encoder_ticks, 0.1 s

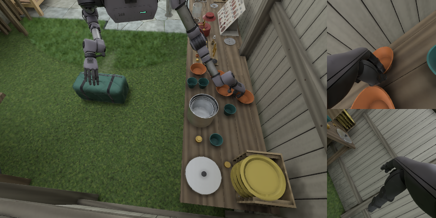R joints -55 14 138 -24 -18 16, 285 -303 1094, 52 -19 -83, 84 26 47, 96, tips 15 -12 123, 26 106 124, 5 106 125, -16 106 122, -40 102 103. L joints 15 29 37 -18 -40 83, 409 682 857, 2 9 -100, -25 -96 -9, 2, tips 15 -38 124, 21 -55 125, 5 -55 126, -11 -40 63, -27 -37 56. Torso joints 642. Base. Camera 1019 32 1867, -50 7 -86, 16 99 -2
1424,2211,3621,1773,1842,2233,96,15,-12,123,26,106,124,5,106,125,-16,106,122,-40,102,103,2213,2382,2471,1847,1593,2996,2,15,-38,124,21,-55,125,5,-55,126,-11,-40,63,-27,-37,56,642,0,0,2048

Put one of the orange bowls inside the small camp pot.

1423,2214,3620,1765,1843,2243,96,15,-12,123,26,105,124,5,106,125,-16,106,122,-40,102,103,2212,2383,2477,1857,1587,2989,0,17,-55,118,20,-47,122,5,-46,121,-11,-40,61,-27,-37,54,642,0,0,2048
